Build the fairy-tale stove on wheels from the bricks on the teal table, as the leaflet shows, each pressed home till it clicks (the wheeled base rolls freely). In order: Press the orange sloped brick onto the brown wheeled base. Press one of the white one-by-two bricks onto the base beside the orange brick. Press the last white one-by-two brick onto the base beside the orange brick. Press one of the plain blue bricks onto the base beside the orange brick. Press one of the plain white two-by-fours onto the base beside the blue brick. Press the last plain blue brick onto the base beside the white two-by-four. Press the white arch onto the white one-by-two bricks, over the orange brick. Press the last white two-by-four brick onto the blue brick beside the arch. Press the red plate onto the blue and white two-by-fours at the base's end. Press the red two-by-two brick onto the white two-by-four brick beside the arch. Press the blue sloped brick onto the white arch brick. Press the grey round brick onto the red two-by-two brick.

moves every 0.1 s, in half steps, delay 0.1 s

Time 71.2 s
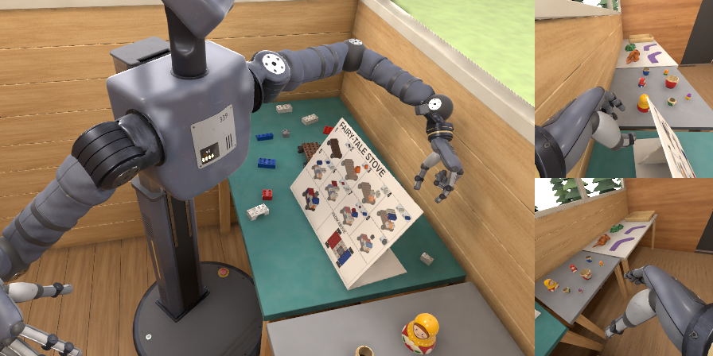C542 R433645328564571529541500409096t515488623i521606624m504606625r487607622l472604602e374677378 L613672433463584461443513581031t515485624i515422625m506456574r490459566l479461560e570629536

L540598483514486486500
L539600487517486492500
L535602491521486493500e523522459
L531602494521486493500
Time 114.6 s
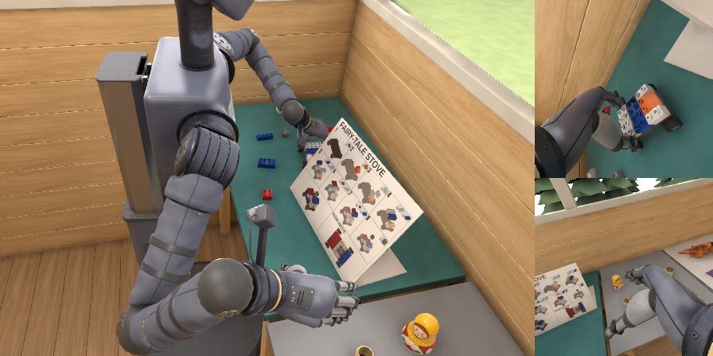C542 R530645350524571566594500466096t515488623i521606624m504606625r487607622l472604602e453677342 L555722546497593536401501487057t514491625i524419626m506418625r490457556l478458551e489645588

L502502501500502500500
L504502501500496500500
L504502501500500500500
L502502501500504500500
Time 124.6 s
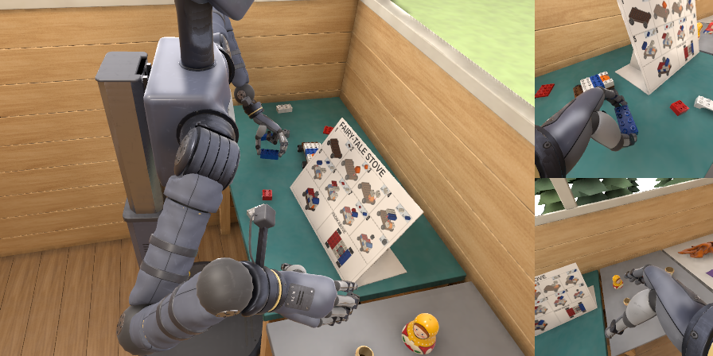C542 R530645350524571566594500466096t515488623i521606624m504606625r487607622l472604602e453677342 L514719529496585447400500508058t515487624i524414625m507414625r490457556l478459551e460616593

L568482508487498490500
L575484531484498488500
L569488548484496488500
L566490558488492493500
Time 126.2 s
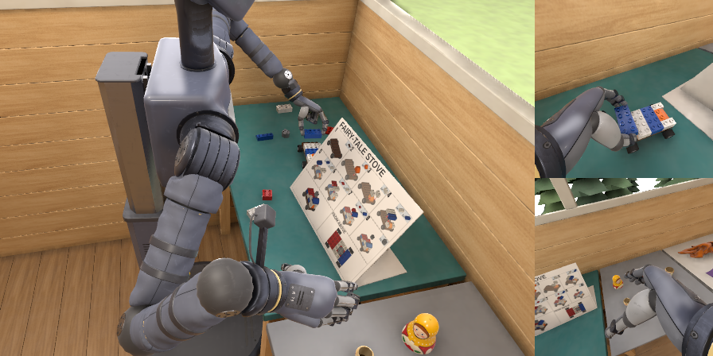C542 R530645350524571566594500466096t515488623i521606624m504606625r487607622l472604602e454677342 L552714556506585448401500489057t515487624i524414625m507414625r490457556l478458551e466624594

Re501502498 L499510502e507502501
Re499500502 L503506500e508498499
Le506496499
hold
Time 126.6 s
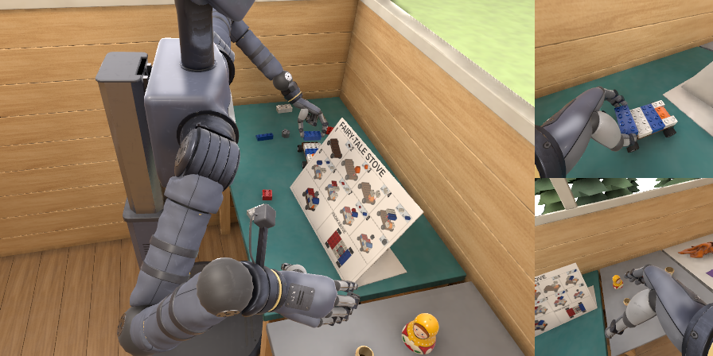C542 R530645350524571566594500466096t515488623i521606624m504606625r487607622l472604602e454677342 L552716556506585448401500489057t515487624i524414625m507414625r490457556l478458551e467624594

hold
hold
hold
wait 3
Le507492501
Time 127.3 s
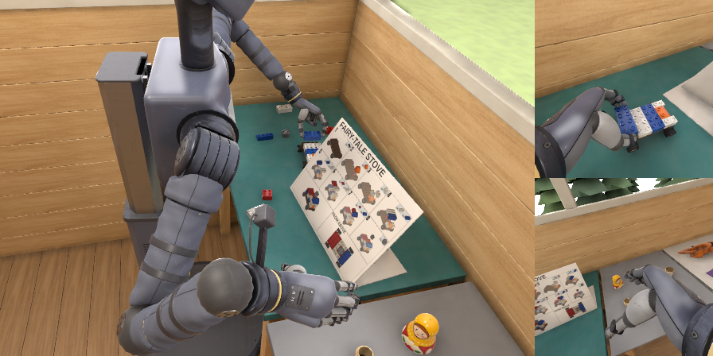C542 R530645350524571566594500466096t515488623i521606624m504606625r487607622l472604602e453677342 L552716556506585448401500488057t515487624i524414625m507414625r490457556l478458551e467624594

Le513490500
Le513490500
Le508492499
L500500500e508492499
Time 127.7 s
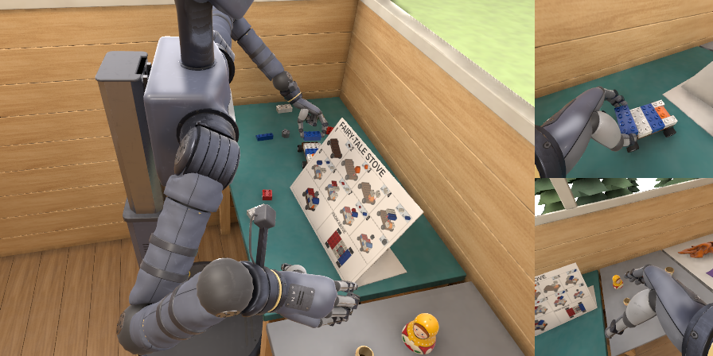C542 R530645350524571566594500466096t515488623i521606624m504606625r487607622l472604602e453677343 L552716556506585448401500488057t515487624i524414625m507414625r490457556l478458551e469622594

L498506499e504502498
L497514500500500497500e503508502
L497520500e512506502
L500520500e524500502
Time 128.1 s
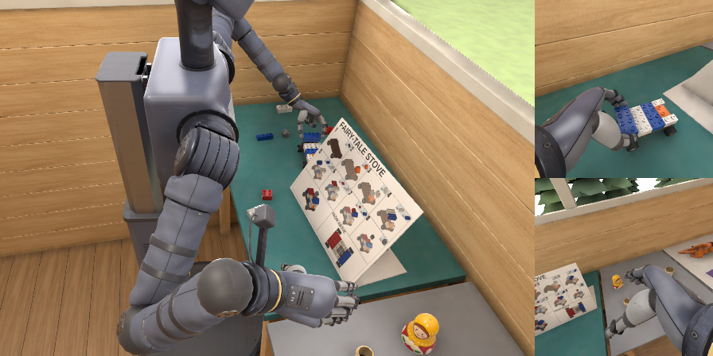C542 R530645350524571566594500466096t515488623i521606624m504606625r487607622l472604602e454677342 L552718556507585447401501488057t515487624i524414625m507414625r490457556l478458551e471622594

L501518498e528494500
L502512497e527492498
L501508496e525492497
L500508497e520492498
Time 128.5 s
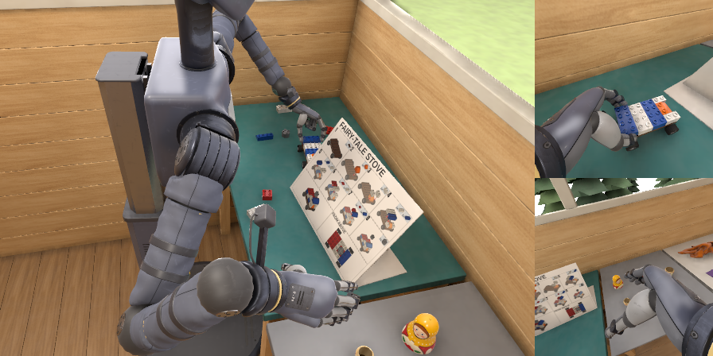C542 R530645350524571566594500466096t515488623i521606624m504606625r487607622l472604602e453677342 L552721555507585448401501488057t515487624i524414625m507414625r490457556l478458551e477621594

L500506500e521492496
L500506500e517494498
L498502499500498500500e510496497
L496502499500496500500e497502500
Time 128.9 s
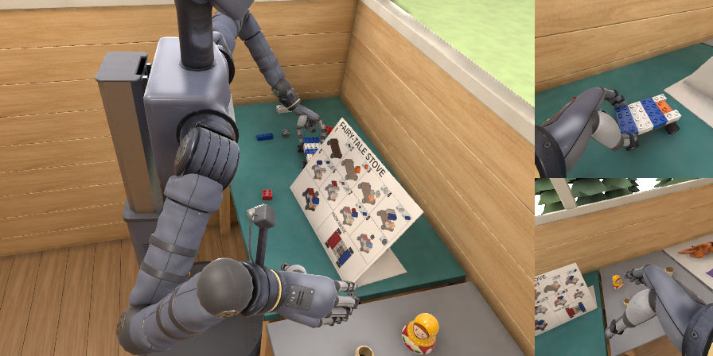C542 R530645350524571566594500466096t515488623i521606624m504606625r487607622l472604602e453677342 L552722555507585448401501488057t516487625i524414625m507414625r490457556l478458551e480620593

L497504500500500500500
L499504502500506500500
L503502502500502500500t501463490m500520496
L504502501500496500500e503500500
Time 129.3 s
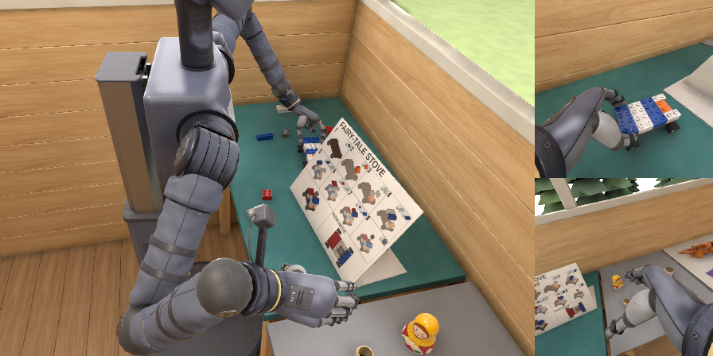C542 R530645350524571566594500466096t515488623i521606624m504606625r487607622l472604602e453677342 L552722555507585447401502490057t517487625i524414625m507415625r490457556l478458551e482618593

L504502501e512496497
L503504500500504500500e525490494
L502504501e512494497
L499506502502500501500
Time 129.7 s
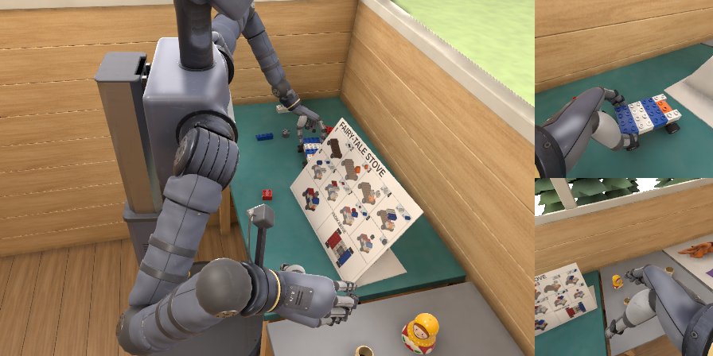C542 R530645350524571566594500466096t515488623i521606624m504606625r487607622l472604602e453677342 L552722555507585447401502489057t516487625i524414625m508415625r490457556l478458551e484617592

L497510500e512500497
L498514503e548486487
L499516504e550486486
L499514504502498501500e523498493
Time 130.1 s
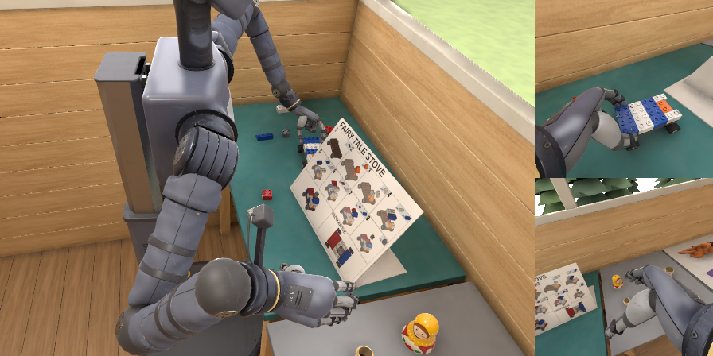C542 R530645350524571566594500466096t515488623i521606624m504606625r487607622l472604602e453677342 L552723555508585448401502489057t517487625i525414625m508415625r490457556l478458551e488615591

Lt501462490m498519496e503506500
hold
hold
hold
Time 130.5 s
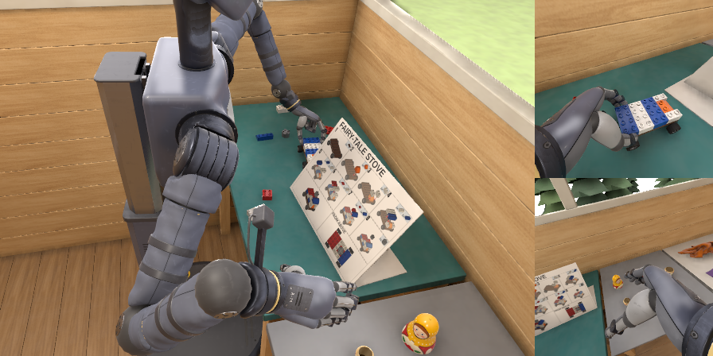C542 R530645350524571566594500466096t515488623i521606624m504606625r487607622l472604602e453677342 L552723555508585448401502488057t517487625i525415625m508415625r490457556l478458551e491614590

hold
hold
hold
hold
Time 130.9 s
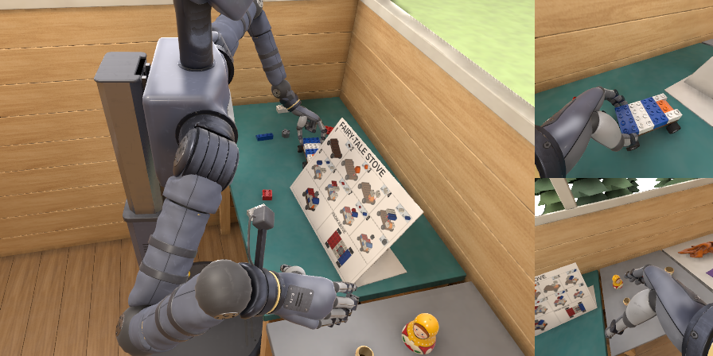C542 R530645350524571567594500466096t515488623i521606624m504606625r487607622l472604602e453677342 L552723555508585448401502488057t517487625i525415625m508415625r490457556l478458551e491614590

hold
Lt501464491i498517499
L499506502499500502500t500482498i499508500m499509499
L497500500t500501500i500499500m500500501
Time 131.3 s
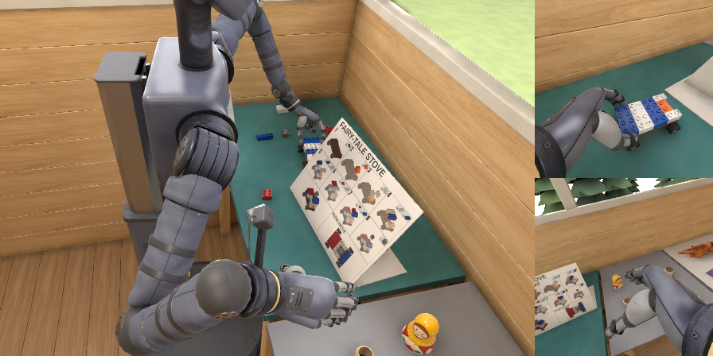C542 R530645350524571566594500466096t515488623i521606624m504606625r487607622l472604602e453677342 L552723555508585448401502488058t517487625i524414625m508415625r490457556l478458551e491614590

L498500499t500502500i500499500m500499500
L498500499t500502500i500497500m500497500
L498498499t500503500i500497500m500497500
L498494499t499511500i500492500m500492500r500502502l500501502
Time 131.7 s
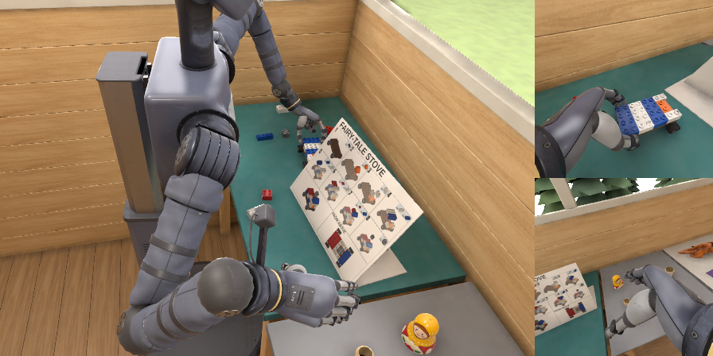C542 R530645350524571566594500466096t515488623i521606624m504606625r487607622l472604602e453677342 L552723555508585448401502488063t517490625i525412625m508412625r490457556l478458551e491613590

L500482500504500501500t499508500i500494500m499494500r500501504l500501503
L500472500509500502500t498505500i499499500m499497500r500502507l501502506
L498466499512498502500t499500500i499504500m499503500l500501504
L492468494512498502500t499499500r500500504l500500502e450490508
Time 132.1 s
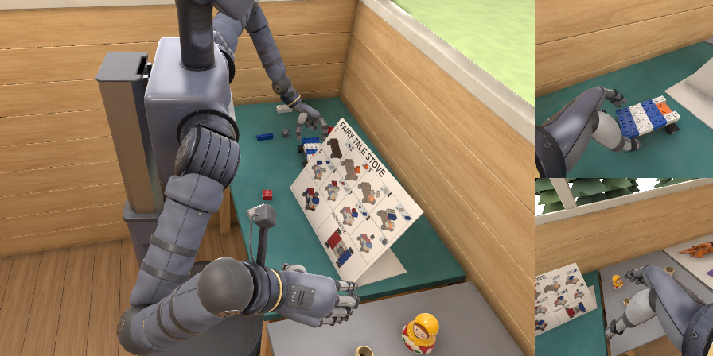C542 R530645350524571566594500466096t515488623i521606624m504606625r487607622l472604602e453677342 L552719555507587451401501488077t516498625i524407625m507406625r490459561l478460555e487611591

L478480483510500503500r500500502l500500502e483478499
L466494475510500503500r500500502e524458489
L466502478510500503500e552452480
L477506487510500503500r500500502l501500502e560462476
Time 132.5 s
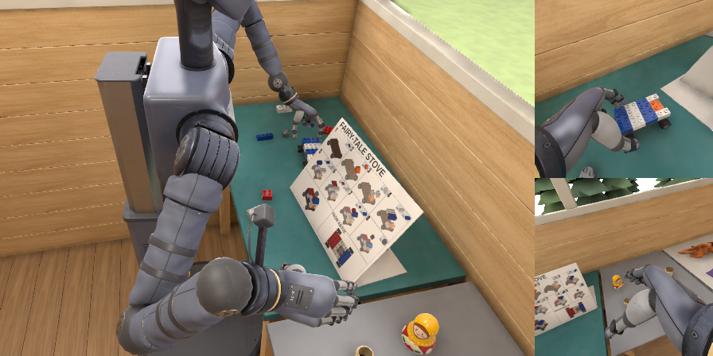C542 R530645350524571566594500466096t515488623i521606624m504606625r487607622l472604602e453677342 L547715552506591458401501487073t515497625i524410625m507409625r490459564l478460558e482607591

L488508493509500502500r500501501e545480482
Lr500501501e522492492
Ll500501501
L500500500
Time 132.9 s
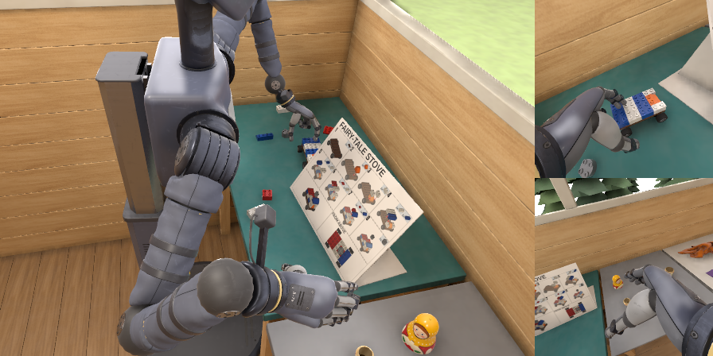C542 R530645350524571566594500466096t515488623i521606624m504606625r487607622l472604602e453677342 L545716551505593463401500487073t515497625i524410625m507409625r490460566l479460559e492601588

hold
hold
L500502500
L500516500
L500530500
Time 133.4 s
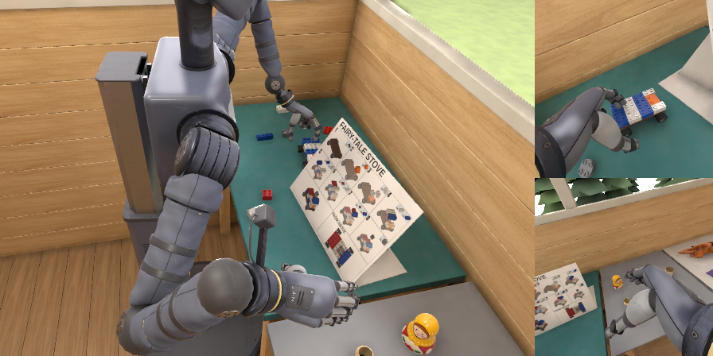C542 R530645350524571566594500466096t515488623i521606624m504606625r487607622l472604602e453677342 L545716551505593463401500487073t515497625i524410625m507409625r490460566l478461560e492601588

L497540500
L496546502
L492548504
L491550505498498512500m495496506
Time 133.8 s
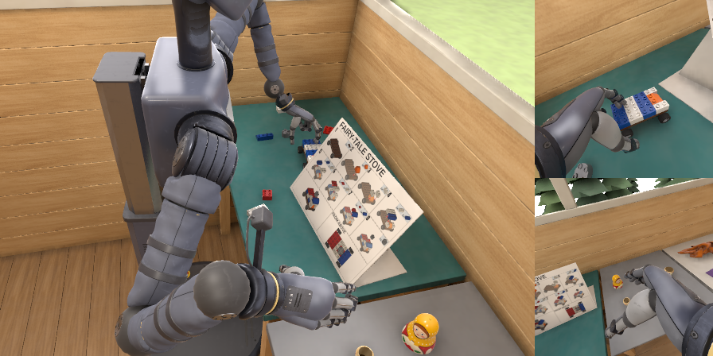C542 R529645349524571567594500466096t515488623i521606624m504606625r487607622l472604602e453677343 L546719550509593463401505487071t515497625i524410625m510413621r490460566l478461560e492606589

L489550507m493497507
Lm492494509
L487540507
L487526507m491492510
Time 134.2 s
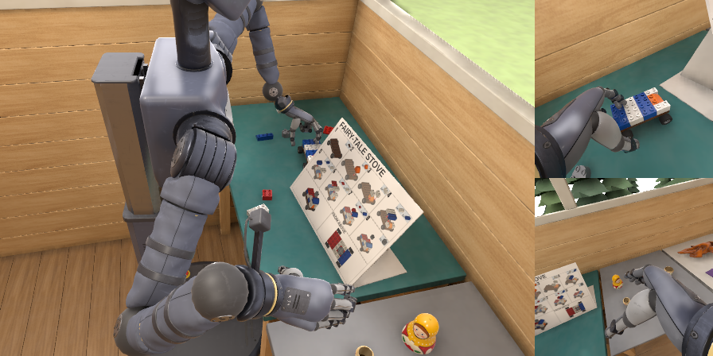C542 R529645349524570567594500466096t515488623i521606624m504606625r487607622l472604602e453677343 L546720550513592464401509487070t515497625i524410626m510414619r490460566l478461560e492608589

L489496507
L492468507
L498458503m493495504
L498458499m500501499
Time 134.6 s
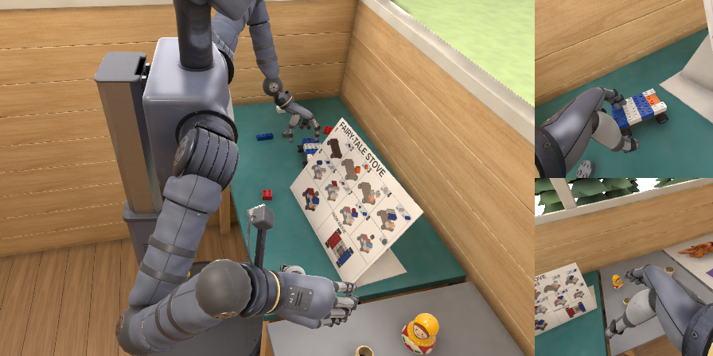C542 R530645350524571566594500466096t515488623i521606624m504606625r487607622l472604602e453677342 L545716551508593464401503486074t515497625i524410625m503407629r490460566l478461560e491602588

L495470496m504503497
L498484496m505503496
L502494501
L503500502m502500499
